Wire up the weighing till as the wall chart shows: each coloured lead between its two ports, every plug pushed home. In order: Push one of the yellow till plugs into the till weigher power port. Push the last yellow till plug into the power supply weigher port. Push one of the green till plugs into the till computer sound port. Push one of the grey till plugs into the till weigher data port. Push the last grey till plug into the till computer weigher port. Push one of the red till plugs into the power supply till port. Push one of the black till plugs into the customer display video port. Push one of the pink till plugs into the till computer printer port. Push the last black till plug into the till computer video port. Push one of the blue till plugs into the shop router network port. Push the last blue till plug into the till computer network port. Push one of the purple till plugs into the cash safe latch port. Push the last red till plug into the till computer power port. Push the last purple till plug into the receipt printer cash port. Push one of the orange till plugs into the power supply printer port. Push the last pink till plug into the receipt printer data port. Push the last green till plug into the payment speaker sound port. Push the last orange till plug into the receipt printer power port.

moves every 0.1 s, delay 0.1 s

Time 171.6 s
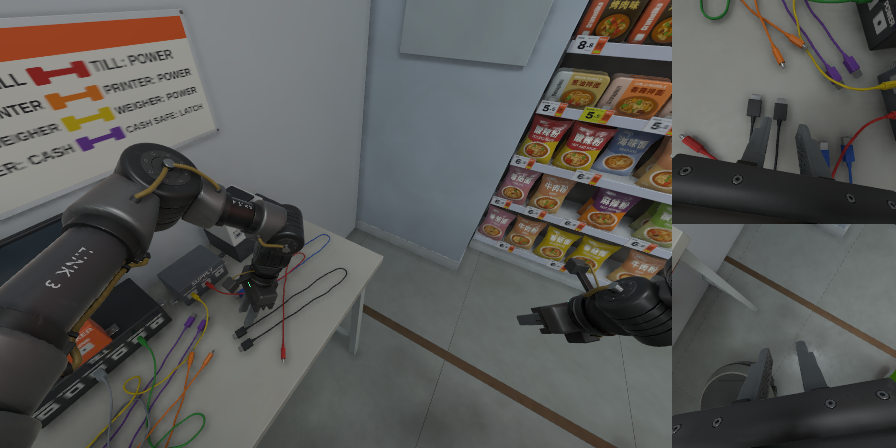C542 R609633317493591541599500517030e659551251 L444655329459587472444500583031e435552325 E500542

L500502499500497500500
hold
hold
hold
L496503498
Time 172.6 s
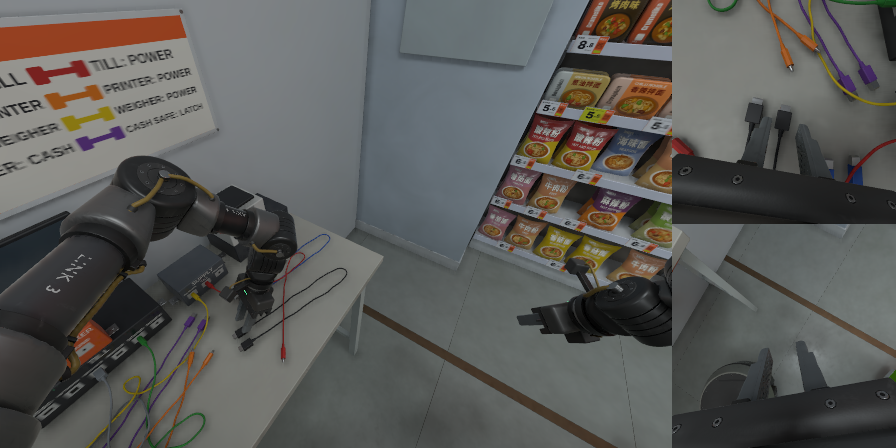C542 R609633317493591541599500517030e659551251 L440660327461587469437500578031e431556325 E500542

L499513499
L501509500
L501505500
hold
hold
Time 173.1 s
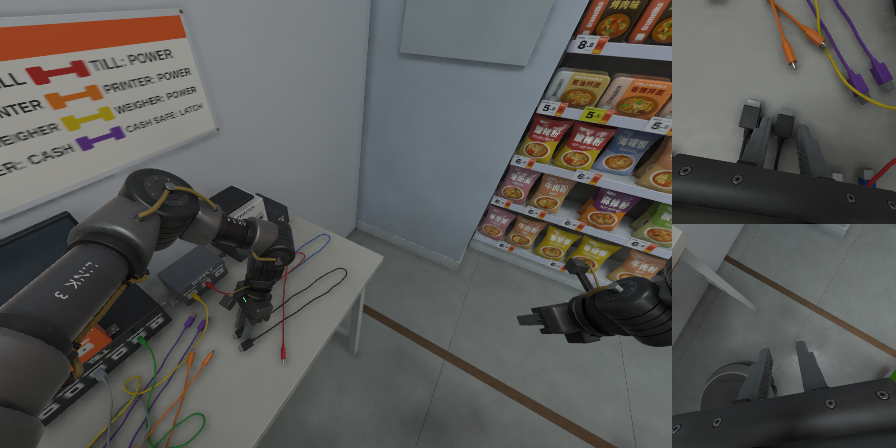C542 R609633317493591541599500517030e659551251 L439665326462587468437500577031e431561324 E500542

L499499500500500500469
hold
hold
hold
hold
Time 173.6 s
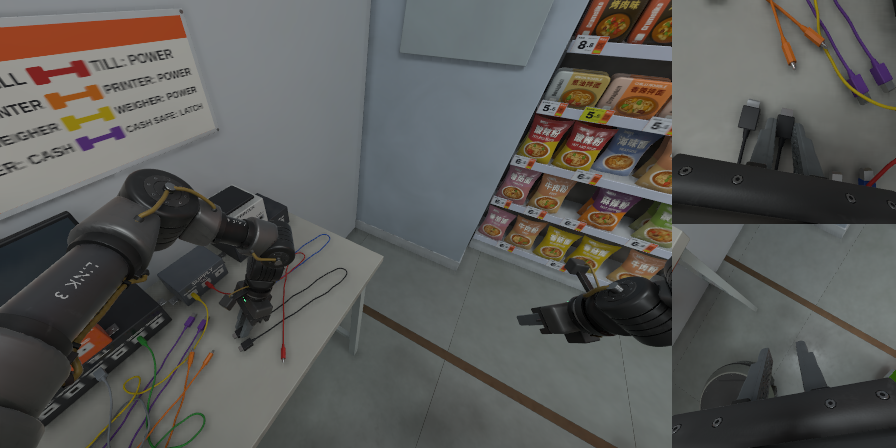C542 R609633317493591541599500517030e659551251 L439666326462587468437500577019e431561324 E500542

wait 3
L500494499
L500488499
L499479499
L497474498
L492472493500504500500
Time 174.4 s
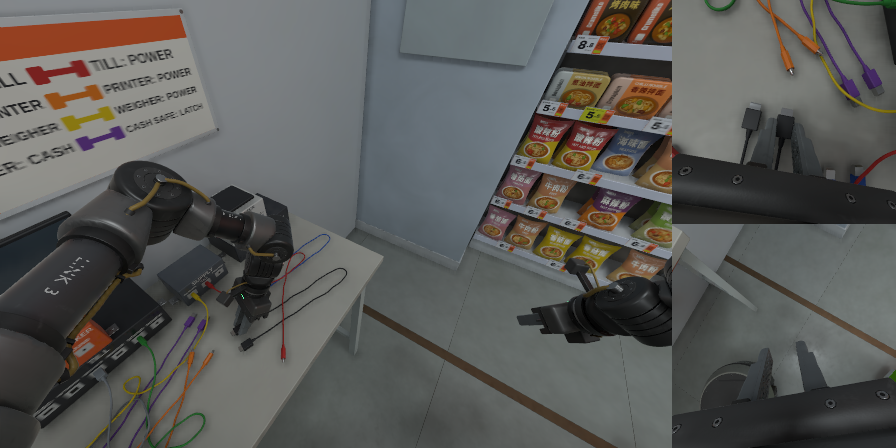C542 R609633317493591541599500517030e659551251 L439660325462587468437500577019e430558325 E500542

L487473489500509500500
L482477485500514500500
L478480483500516500500e484478496
L477483481499518500500e485480496
L476485480499518500500e484481496
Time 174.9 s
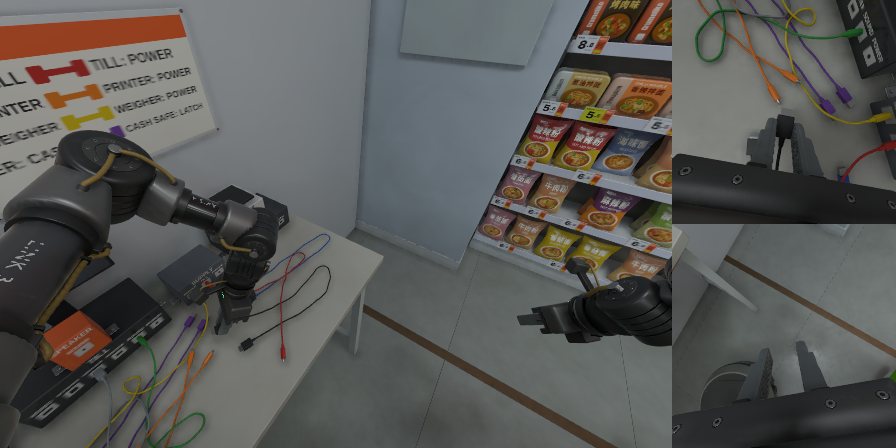C542 R609632317493591541599500517030e659551251 L431648319456587477453500588019e422546324 E500542

L476485480500518500500e484484495
L476487480500518500500
L476487480500519501500
L476486481500519501500e491485495
L479488482500518500500e497482496
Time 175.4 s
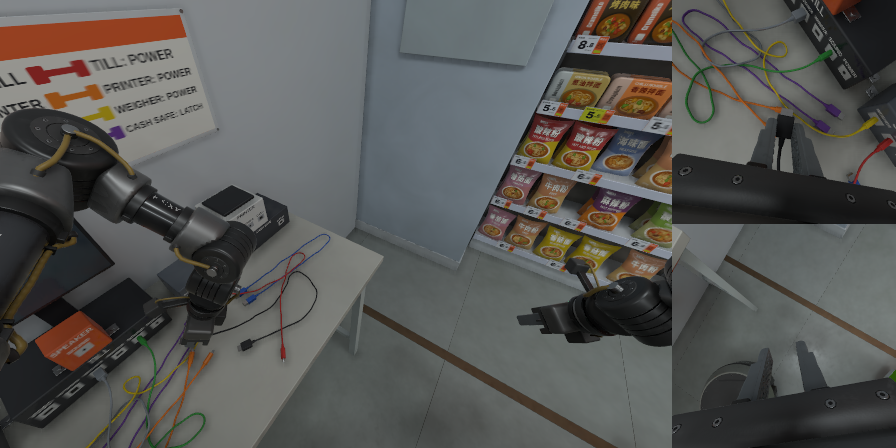C542 R609633317493591541599500517030e659551251 L420642310451587492483500599019e414538321 E500542

L481490485500517500500e498484497
L486492488499515500500
L490495492499512500500
L494497496500507501500
hold
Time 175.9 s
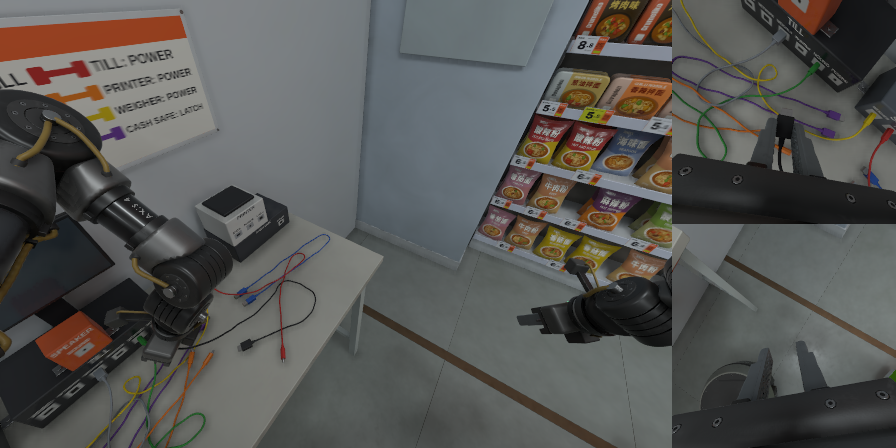C542 R609633317493591541599500517030e659551251 L412638304451587504508500600019e411533320 E500542

hold
hold
hold
hold
B500500505
B500500514
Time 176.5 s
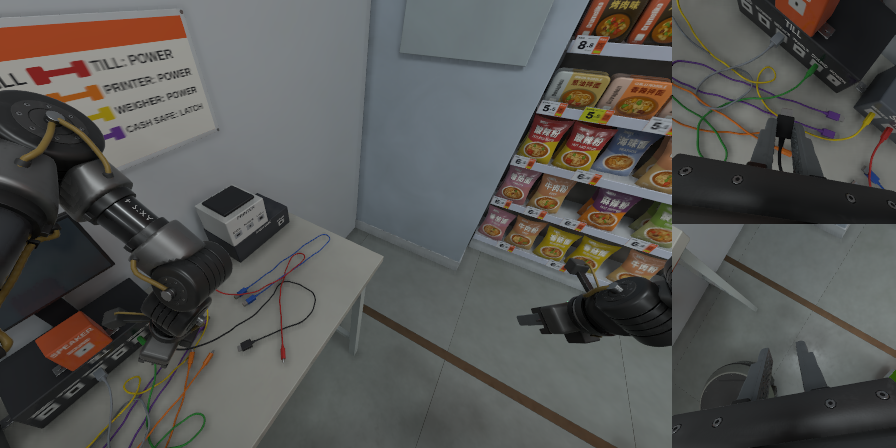C542 R609633317493591541599500517030e659551251 L412638303450586505509500600019e412533320 E500542

B500500525
L499500500500500499500 B500500534
R498499501 B500500543
L499500499 B500500552
L499500499 B500500560
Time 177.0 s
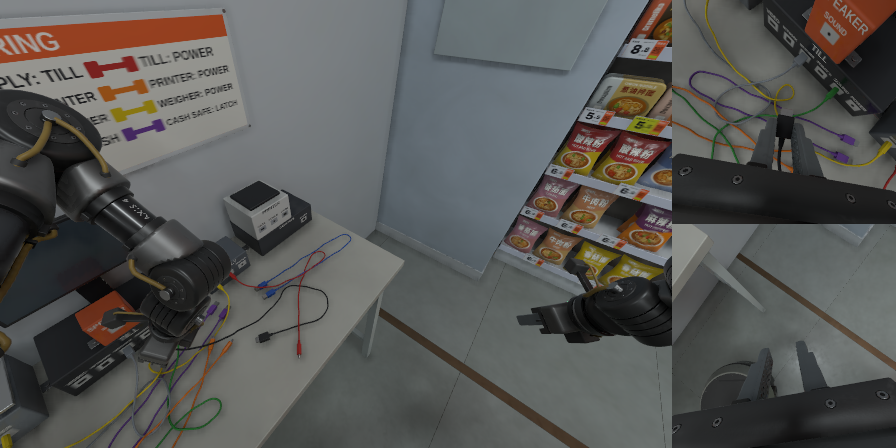C542 R609633317493591541599500517030e660551248 L412637303451587505509500600019e413533322 E500542

R499500500 B500500566
B500500572
R499500500 L499500499 B500500577
B500500580
B500500582
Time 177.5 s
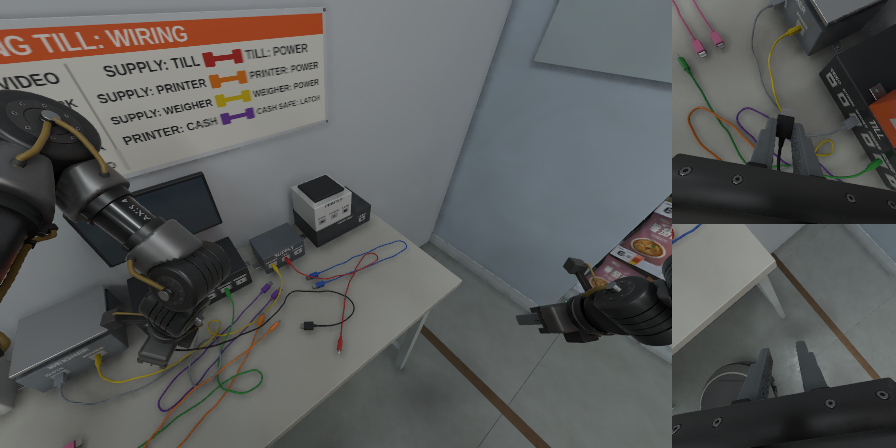C542 R608633317493591541599500517030e660551246 L412637303451587505509500600019e414533322 E500542

B500500583
B500500583
B500500581
B500500578
B500500574
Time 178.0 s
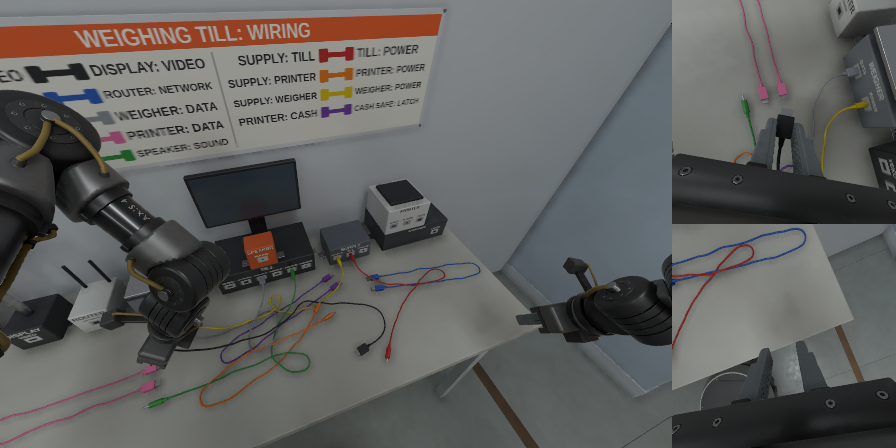C542 R608633317493591541599500517030e660551247 L412638303451587505509500600019e414533322 E500542

B500500568
B500500562
B500500554
B500500546
L501500501 B500500536
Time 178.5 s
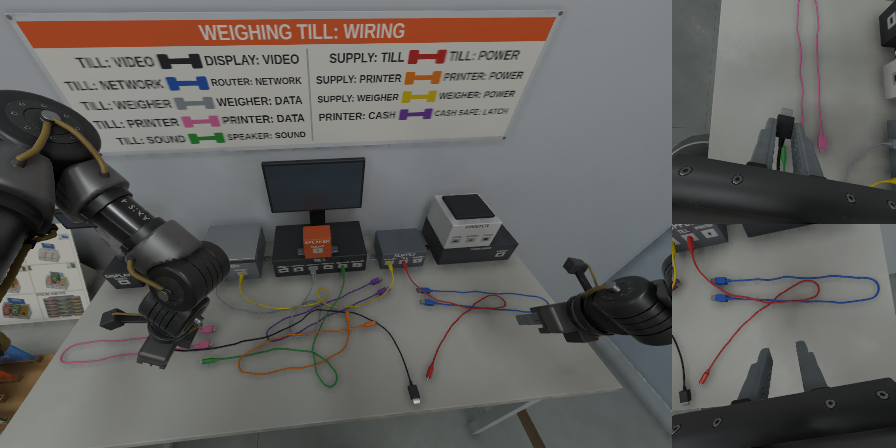C542 R609633317493591541599500517030e660551249 L412638303451587505509500600019e413533321 E500542

R501500499 B500500527
B500500517
R502500499 L501499500
R501500499
hold
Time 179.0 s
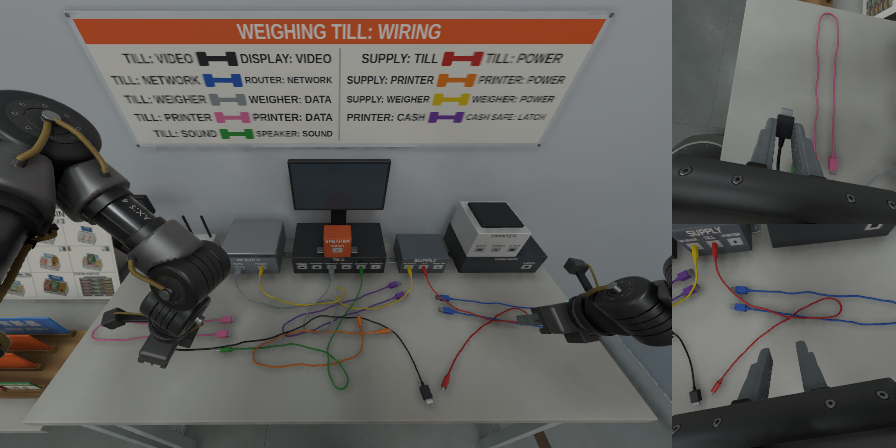C542 R609633317493591541599500517030e659551251 L412638303451587505509500600019e411533320 E500542

hold
hold
hold
hold
L495500504500505500500
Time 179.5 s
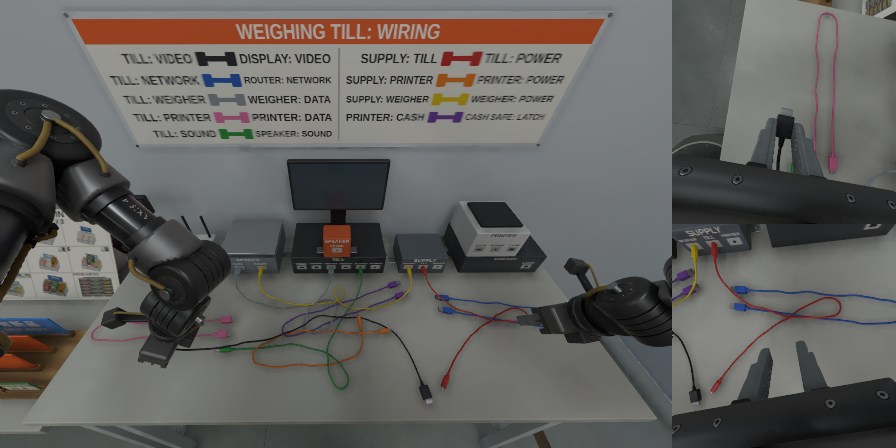C542 R609633317493591541599500517030e659551251 L412637303451587505509500600019e411533320 E500542

L488500509500511500500
L478500515500516500500
L471500519500519500500
L464500523500521500500
L461500527501521500500
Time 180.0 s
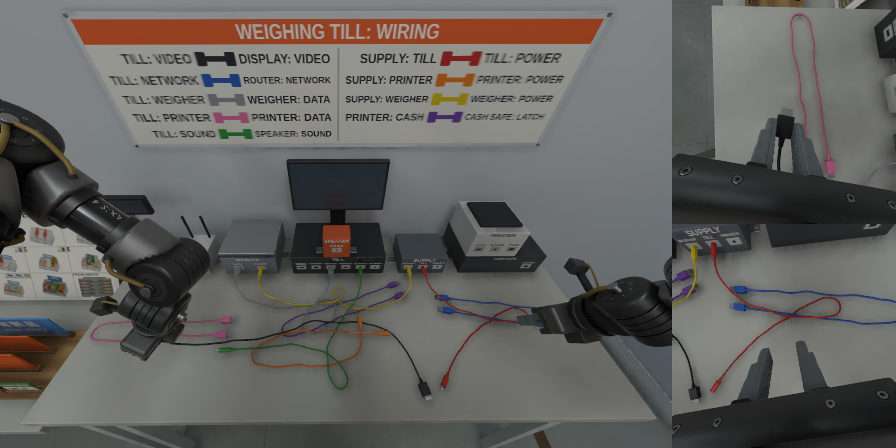C542 R609633317493591541599500517030e659551251 L403638310453587515531501595019e401533316 E500542

L459500528501521500500
L459501528501521500500e427511447
L459502528501522500500e424525435
L459504527501522500500e430536429
L459507527501521500500e443537428
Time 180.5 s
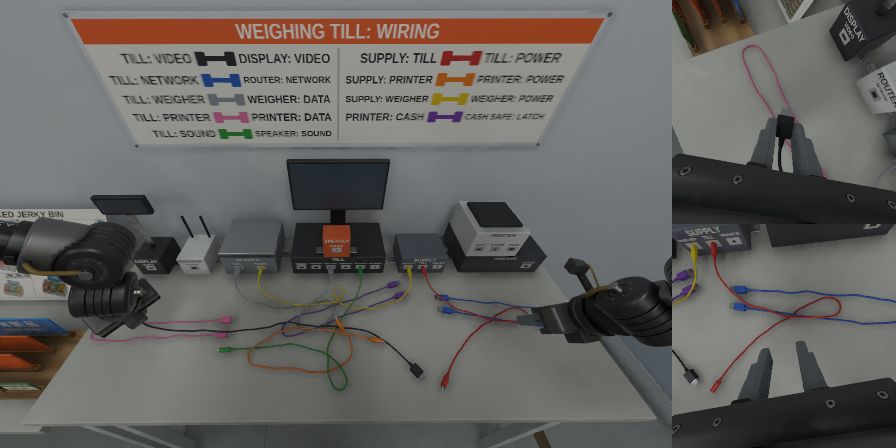C542 R609633317493591541599500517030e659551251 L384638324462587531563500578019e368537295 E500542

L459510527501521500500e456536433
L461515526501521500500
L464519526501522500500
L468524527501522500500
L472526530502522499500
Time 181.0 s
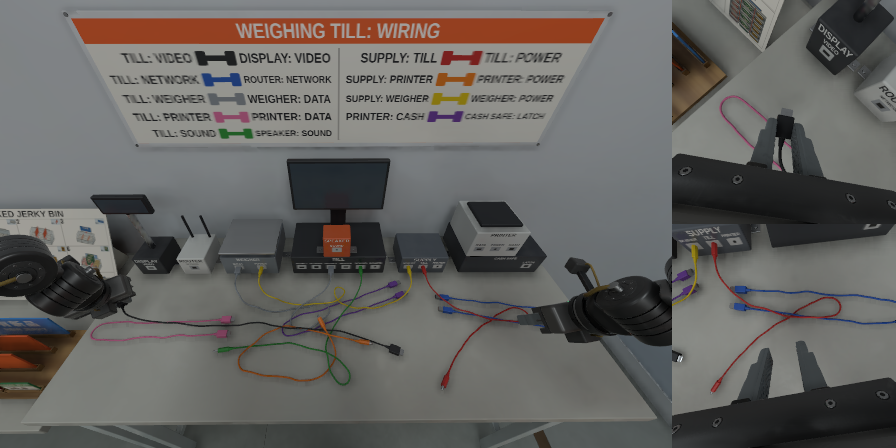C542 R609632317493591541599500517030e659551251 L365645337474587542586501551019e349551267 E500542

L480525535501522499500
L487523540501522500500
L496518539501522500500
L502514532501521499500
L504508523501518499500
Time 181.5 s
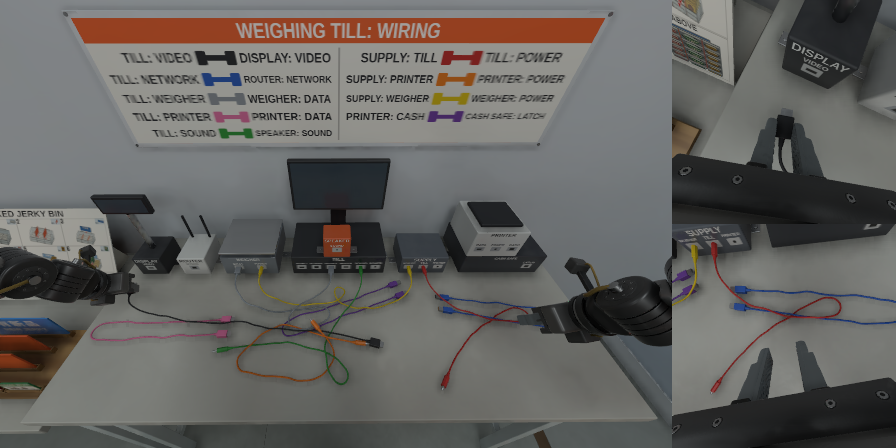C542 R609632317493591541599500517030e659551250 L357656353491587549599501517019e351557270 E500542

L504505515501514500500
L503503508500509500500
hold
hold
hold
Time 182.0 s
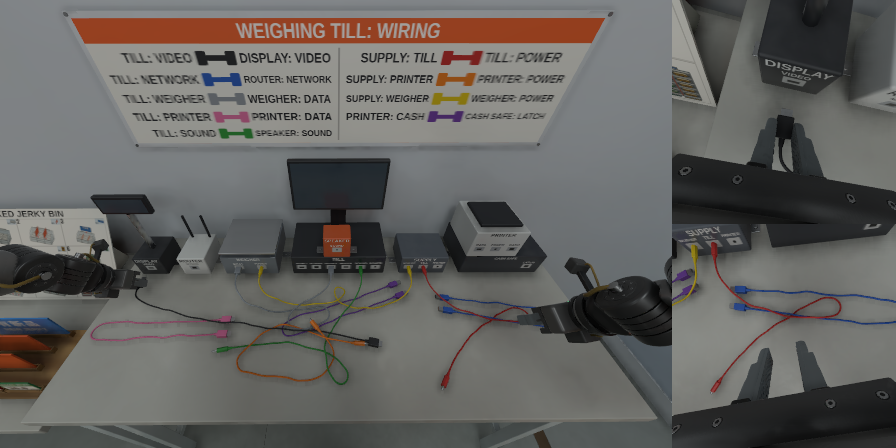C542 R609632317493591541599500517030e659551251 L358658359500587550600500500019e354559275 E500542

hold
hold
L500499505
L500499511
L501500516
L500500518
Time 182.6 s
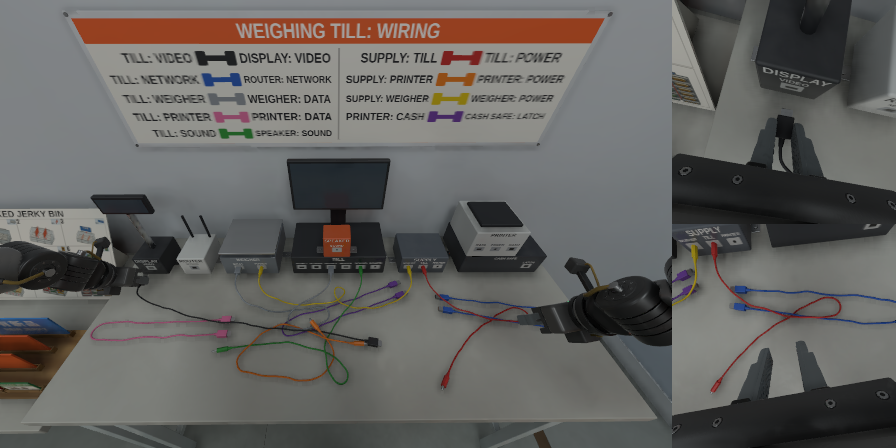C542 R609632317493591541599500517030e659551251 L358658362500587550600500500019e354559277 E500542

L500500515
L500500511
L500500507
L500499506
L500500505
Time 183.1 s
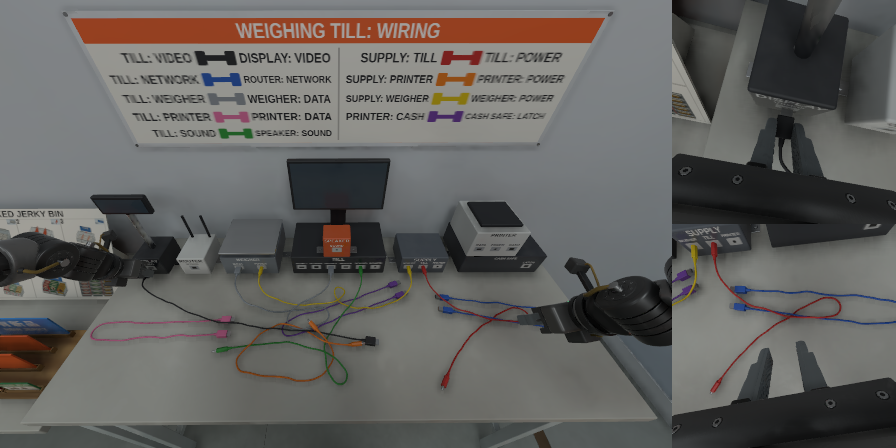C542 R609632317493591541599500517030e659551251 L358658367500587550600500500019e358560282 E500542

L500500506
L500500508
L500500509501500500500
L500500510
L500500511
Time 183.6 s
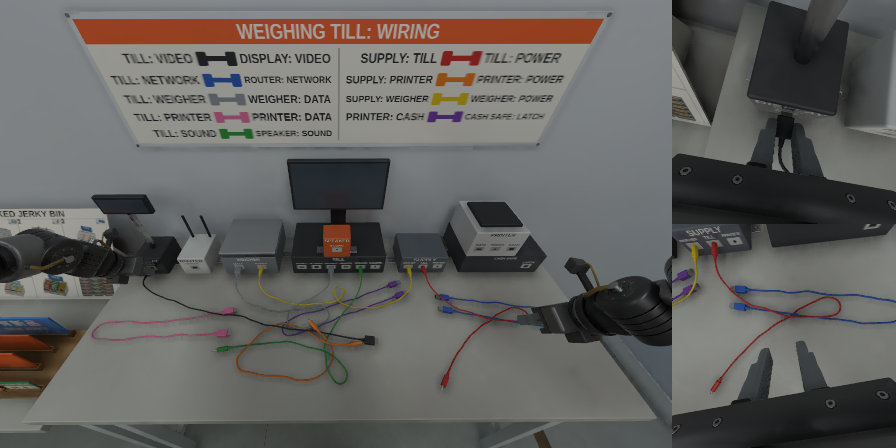C542 R609632317493591542599500517030e659551251 L358658369500587549600500500019e359561285 E500542

L500500513
L500500514
hold
L500500510
L500500507
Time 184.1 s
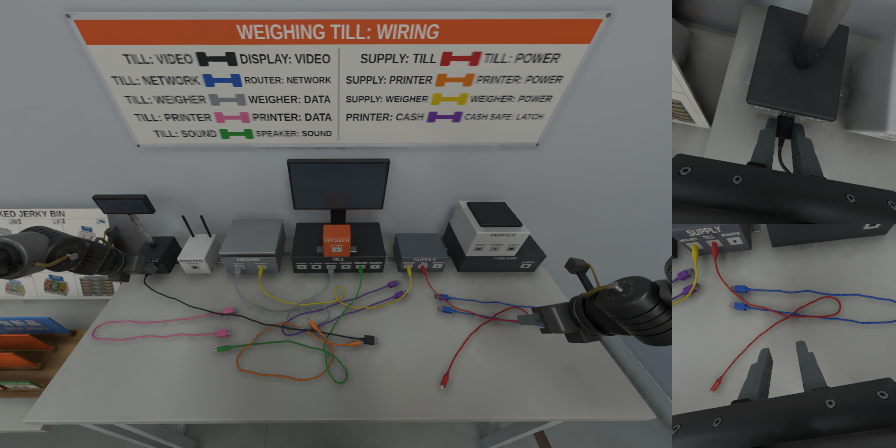C542 R609632317493591542599500517030e659551252 L358658371500588548600500500019e360561287 E500542

L500500503
L500500501
L501500499
L501500499
L501500499
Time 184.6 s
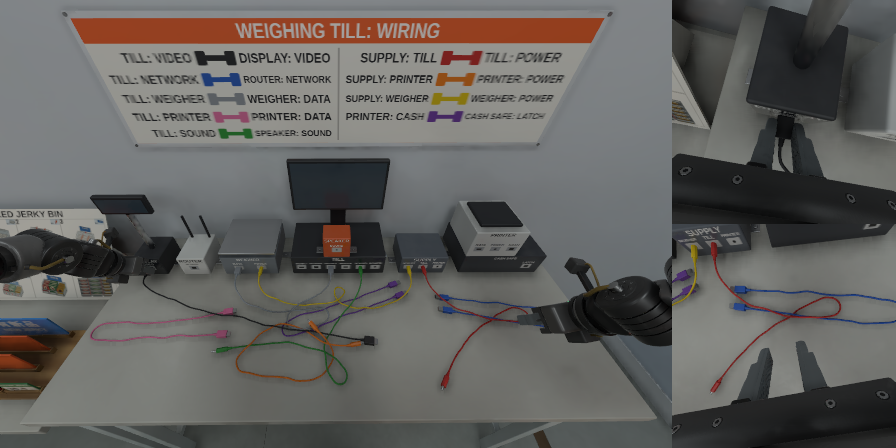C542 R609632317493591541599500517030e659551251 L358658370500587550600500500019e359561284 E500542

R500500500
hold
L500500498
R500500500 L500500498500500500511
hold
hold
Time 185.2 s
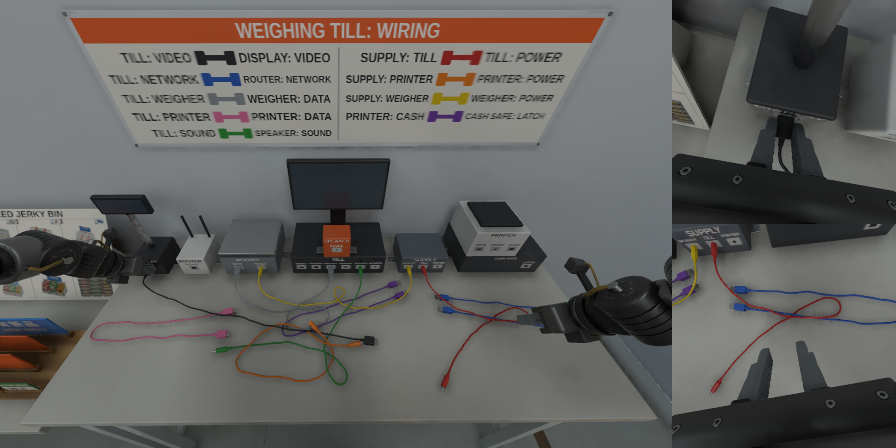C542 R609632317493591541599500517030e659551251 L358658370500586550600500500020e359561284 E500542

L500499500
L501499499
L502497496
L501494489
L500490483
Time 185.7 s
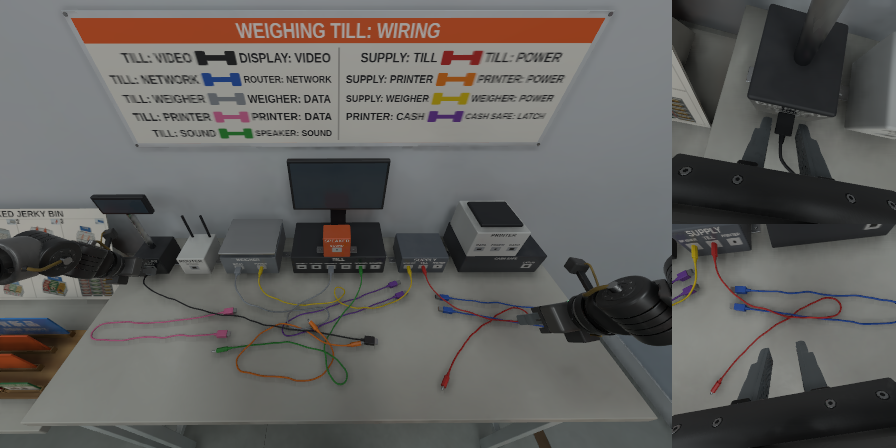C542 R609632317493591541599500517030e659551251 L358658369500587550600500500030e358560283 E500542

L499488476500500500497
L500485471
L501484468
L502483468
R501500499 L503484468500503499500
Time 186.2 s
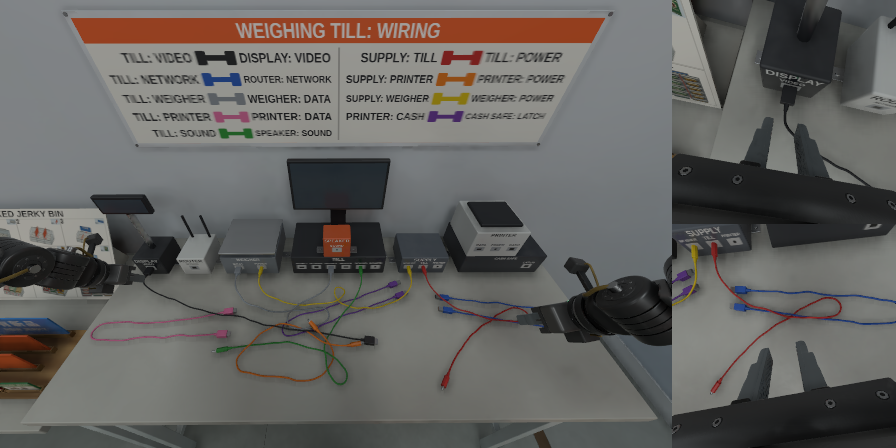C542 R609632317493591541599500517030e659551251 L358652357499586550600501500027e351556271 E500542

L505483468500508499500
L509484469501514500500
L514484470501518500500
L520485473502520499500
L526487476502521499500
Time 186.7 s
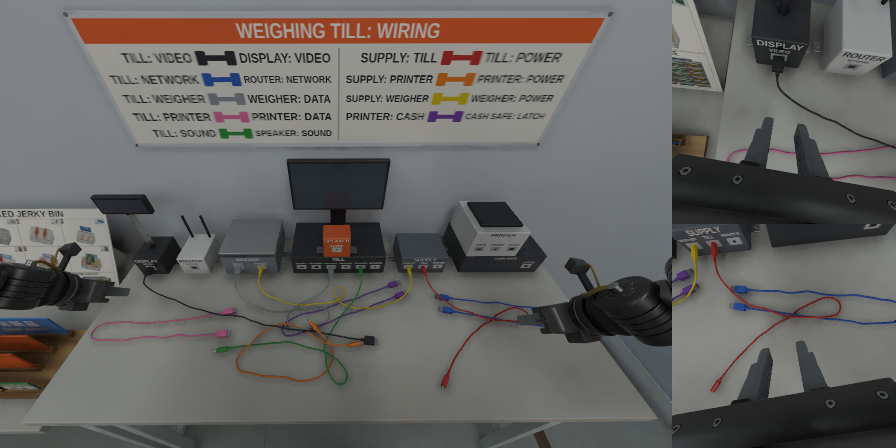C542 R609632317493591541599500517030e659551251 L362644341508586551599501484027e345553253 E500542

L531489479502522499500
L534490484501522499500
L536492487501522499500
L537494490501521499500
L538496492501521498500
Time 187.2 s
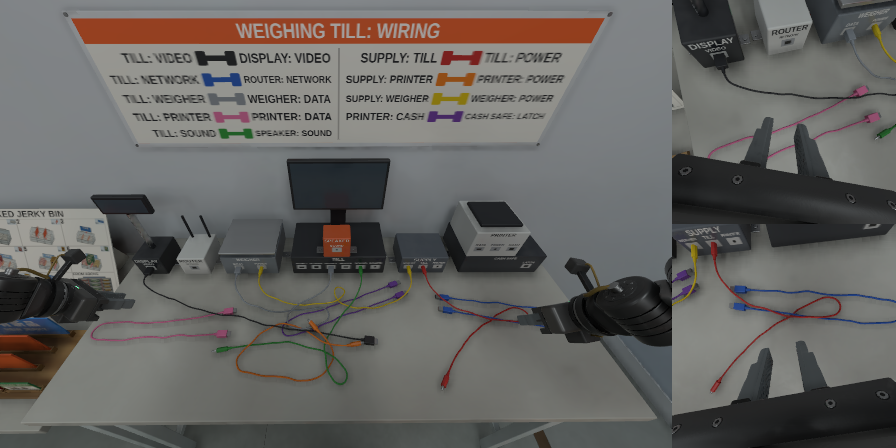C542 R609632317493591541599500517030e659551251 L377638332527584547587501450027e343553244 E500542

L539496494501521498500
L539497496501522498500e503495518
L539498497501522498500e504495523
L539499498501521498500e506495525
L539501498501521498500
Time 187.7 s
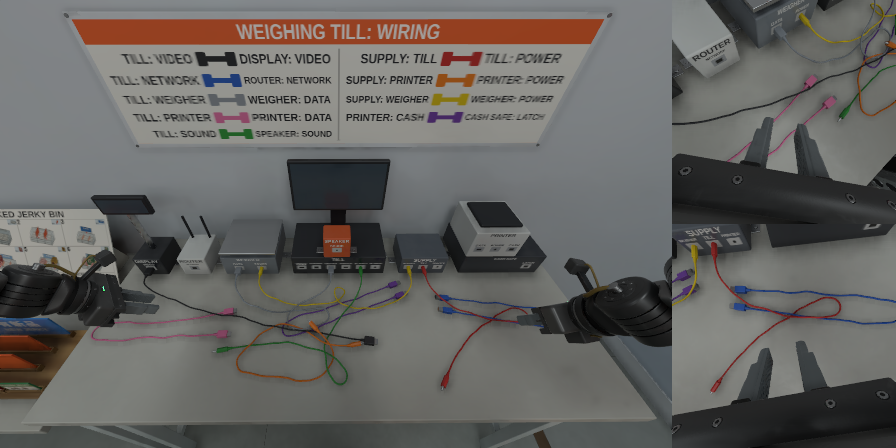C542 R609633317493591541599500517030e659551251 L394637329542583537566500425027e344552251 E500542

L538502499501521498500
L537505501501522498500
L534511504501520498500
L529517508501516499500
L521523512500511499500
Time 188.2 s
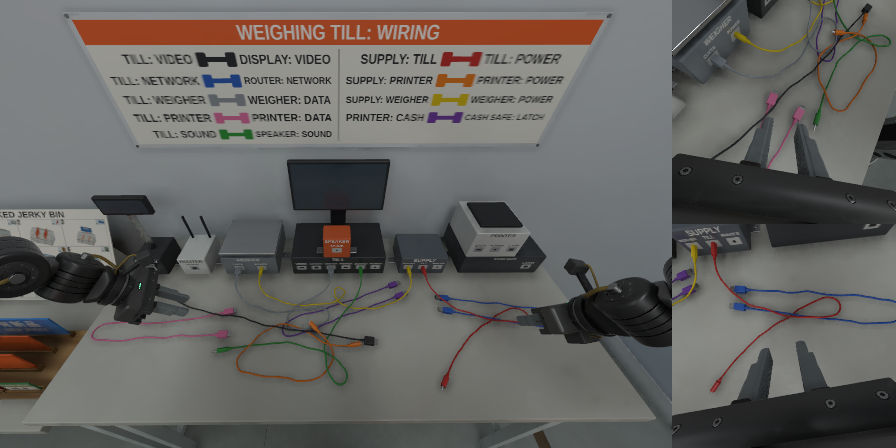C542 R609633317493591541599500517030e659551251 L414639329556580519531500405027e349552267 E500542

L512527517
L505528517
L501526516
L500521513e511508517
L500516510e508507511
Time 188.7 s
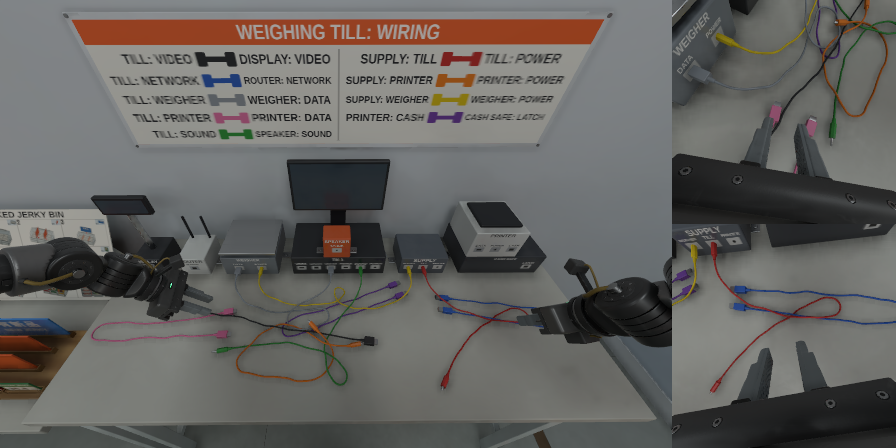C542 R609633317493591541599500517030e659551251 L420652336559580513522500402027e356558280 E500542

L500509507e505505507
Le502503503
L500501500
hold
hold
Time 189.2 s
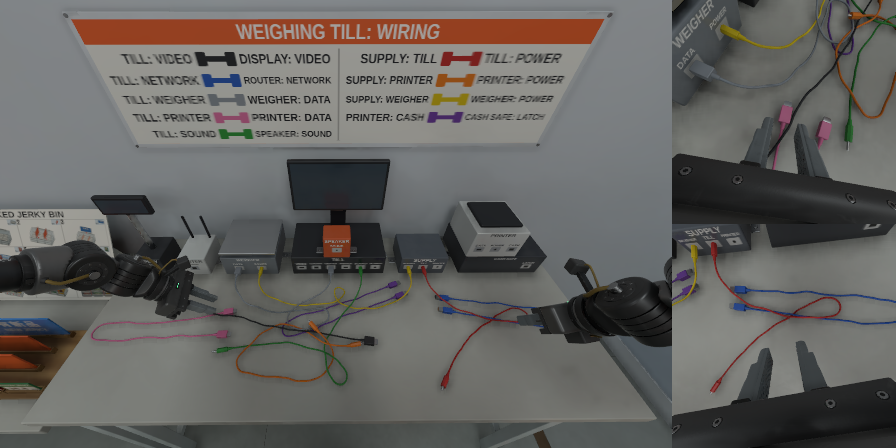C542 R609633317493591541599500517030e659551251 L420656339559580513522500402027e359560284 E500542

L504502501500501500500
L509505502
L514509503500502500500
L516512503
L512514502500502500500
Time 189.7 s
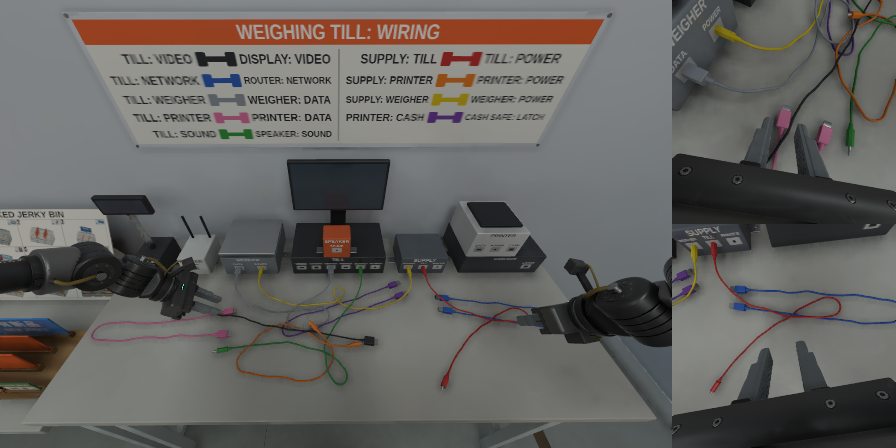C542 R609633317493591541599500517030e659551251 L423658340559580512521500402027e361562286 E500542

L506515501
L502512500
L500509501
L498504508501500500500
L497502514
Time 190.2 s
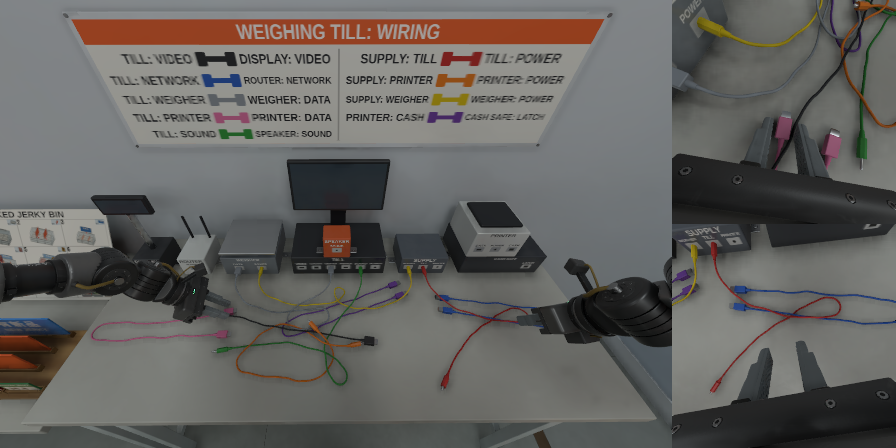C542 R609633317493591541599500517030e659551251 L426664340559580511519500402027e364566289 E500542

L498501512
L499502505500500500491
L500502499
L500502496
hold
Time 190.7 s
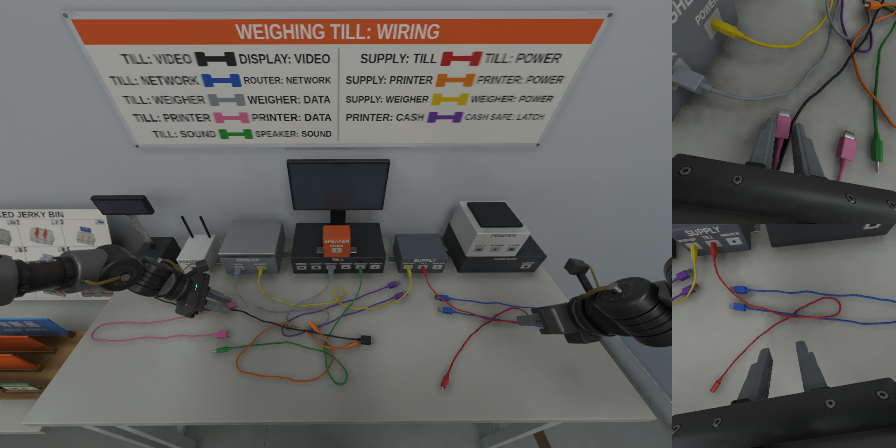C542 R609633317493591541599500517030e659551250 L426665344559580512519500402019e366567291 E500542

hold
L500501499
L500501499499500500481
hold
hold
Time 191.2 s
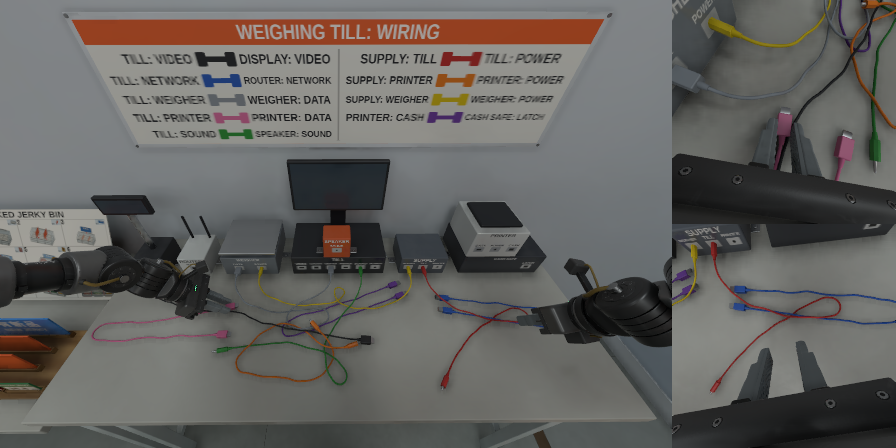C542 R609633317493591541599500517030e659551251 L426665344560579512519500402016e365567291 E500542

L500502499500500501500
hold
hold
L492499498
L485495496
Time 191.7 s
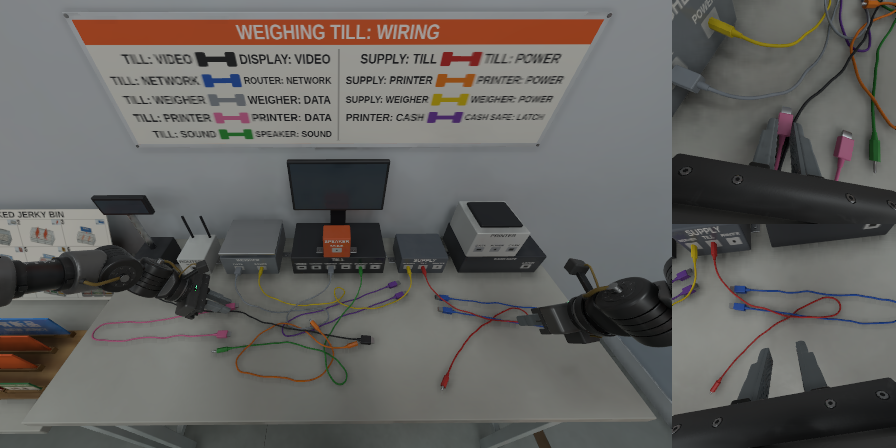C542 R609633317493591541599500517030e659551251 L426665343559580512519500402016e365567291 E500542

L480483496500496500500
R499499500 L485469498500491500500
L502457499500486500500
L522453498500484500500e487479485
L539457498500483500500e495483495
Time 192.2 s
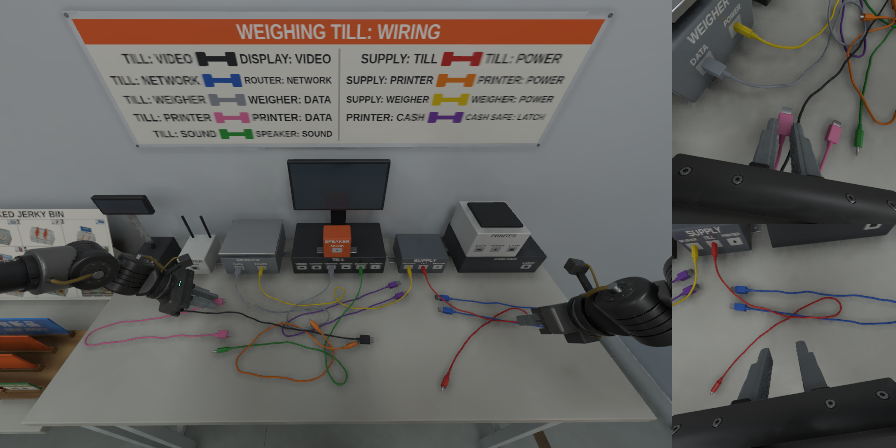C542 R609633317493591541599500517030e660551251 L420655342557580518529500404016e359561283 E500542

L548464499500482500500e503488506
L554474499500482499500e511494517
L557482500500482499500
L558489501500482499500
L560493501500482500500
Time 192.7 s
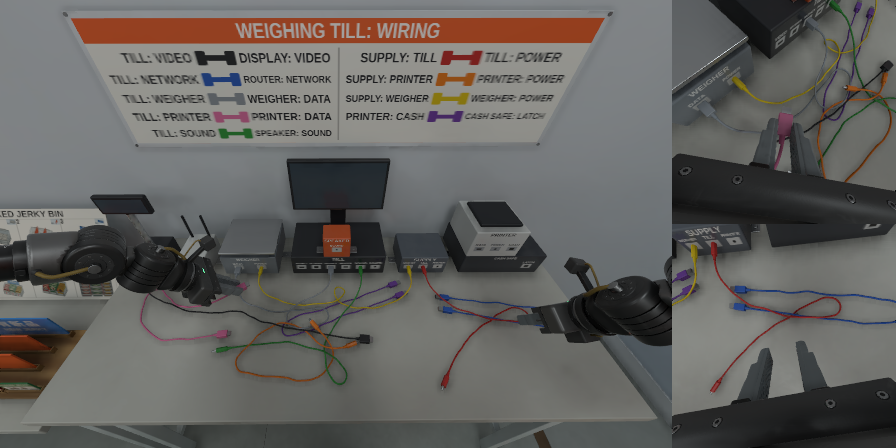C542 R609632317493591541599500517030e659551251 L440639341551580533554500416016e361555288 E500542

L560497501500482500500
L561499502500482500500
L560503502500482500500e575497552
L559506502500482500500
L558509502500482500500
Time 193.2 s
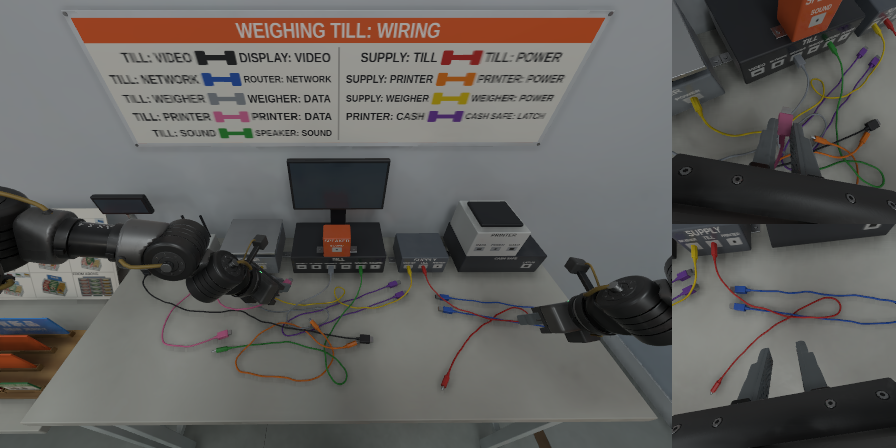C542 R609632317493591541599500517030e659551251 L469637342539580546577500436016e387556311 E500542

L557514502500482500500
L554520502500482501500
L552526504500481501500
L546530512500481500500e581524500
L538532521500481500500
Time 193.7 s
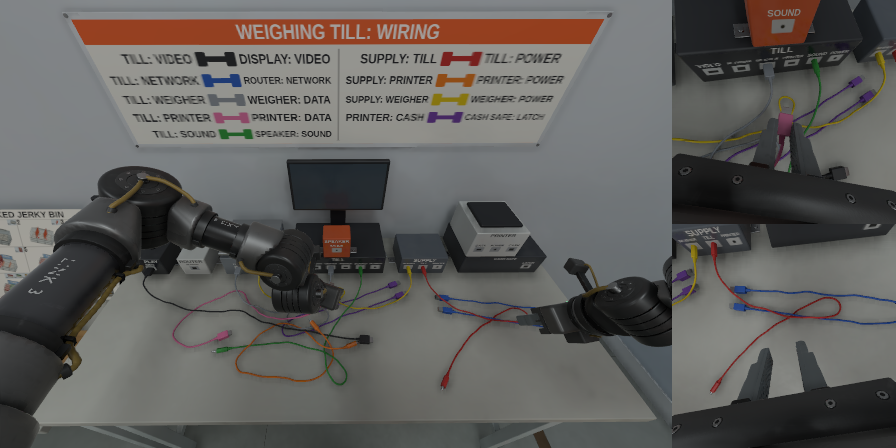C542 R609633317493591541599500517030e659551251 L500645343522580556593500464016e432560324 E500542

L521527529500481500500
L507520532500482500500
L497512527500484500500
L496508519500488500500
L497504510500492500500
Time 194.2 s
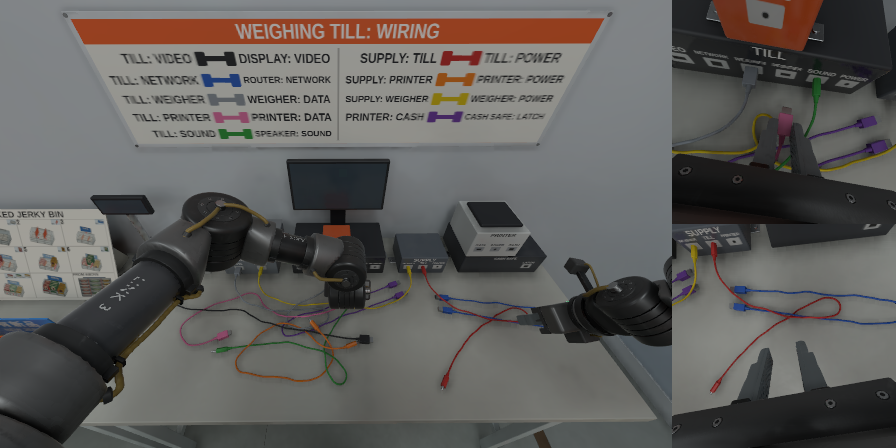C542 R609633317493591541599500517030e659551251 L511657356504580560600500493016e454570321 E500542

L498502504
hold
hold
hold
hold
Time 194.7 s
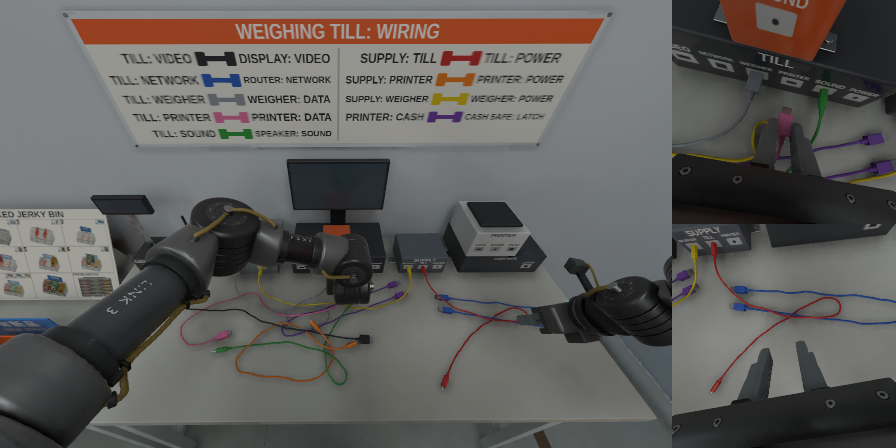C542 R609633317493591541599500517030e659551251 L510658358500580560600500500016e456572321 E500542

L499500501
hold
hold
hold
L500500505
L500500511
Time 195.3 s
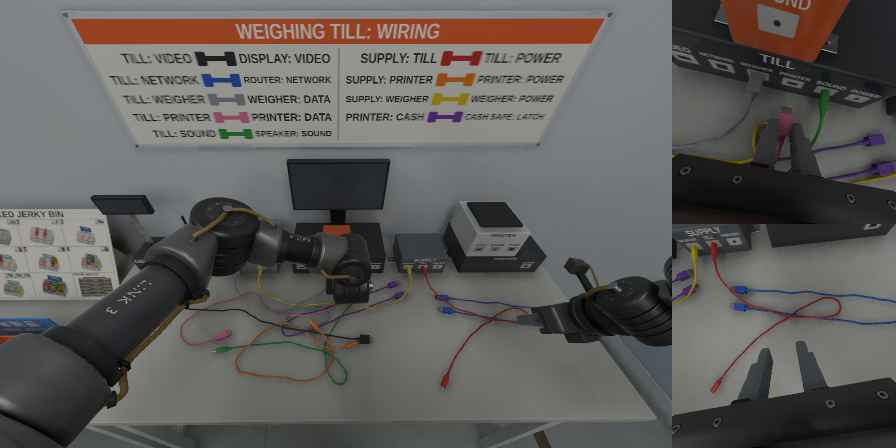C542 R609633317493591541599500517030e659551251 L510658358500580560600500500016e456572321 E500542

L500500515
L500500517
L500500514
L500499511
L500499507
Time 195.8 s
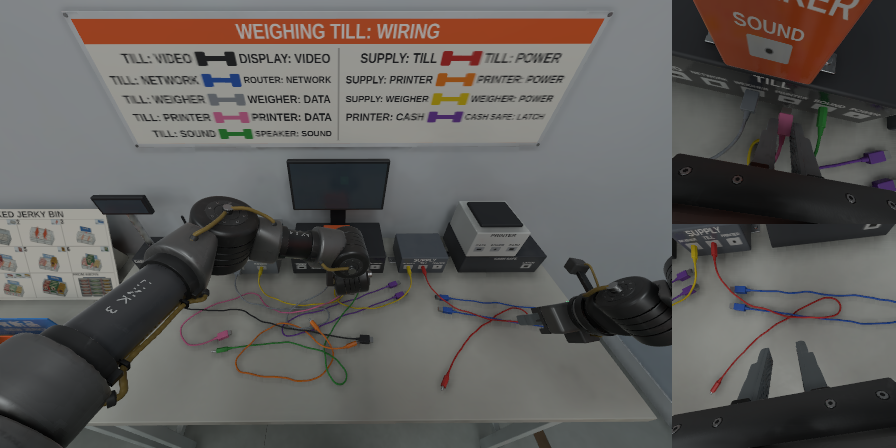C542 R609633317493591541599500517030e659551251 L510658365500580560600500500016e456571321 E500542

L500499506
L500500505
L500500506
L499499507
L499499507
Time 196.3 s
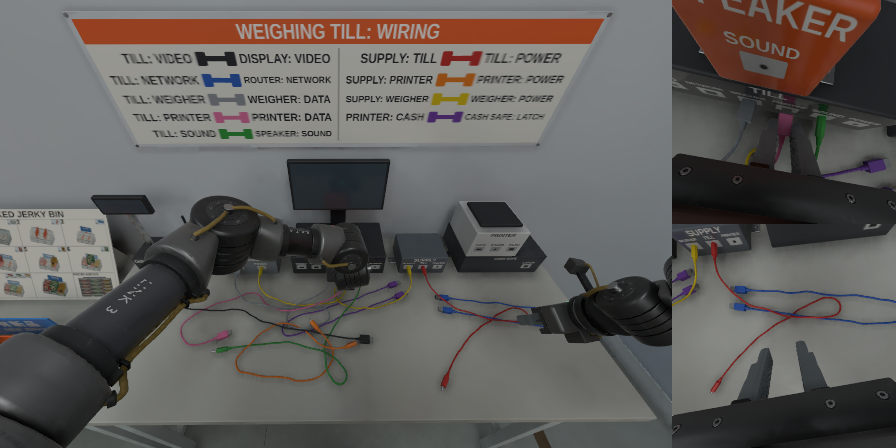C542 R609633317493591541599500517030e659551251 L510658368500580560600500500016e456571321 E500542

hold
hold
hold
L499499509
L499499511
L499499513
